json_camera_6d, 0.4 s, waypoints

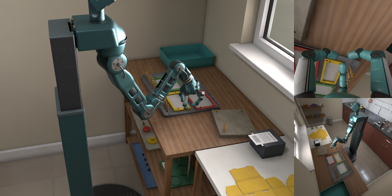R 219 44 1788, -1 86 51, -100 4 -7, 28, tips 0 -22 137, 19 11 137, -19 11 137. Base. Camera 1056, 0 -85 -52
{"arm": {"position": [0.219, 0.044, 1.788], "rotation": [0.079, 0.513, -0.855, -0.997, 0.035, -0.071], "gripper": 0.028, "thumb": [0.000, -0.022, 0.137], "index": [0.019, 0.011, 0.137], "middle": [-0.019, 0.011, 0.137]}, "base": [0.000, 0.000, 0.000]}

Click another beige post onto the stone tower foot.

{"arm": {"position": [0.114, 0.023, 1.868], "rotation": [0.442, 0.465, -0.767, -0.897, 0.227, -0.380], "gripper": 0.028, "thumb": [0.000, -0.022, 0.137], "index": [0.020, 0.011, 0.137], "middle": [-0.019, 0.011, 0.137]}, "base": [0.000, 0.000, 0.000]}
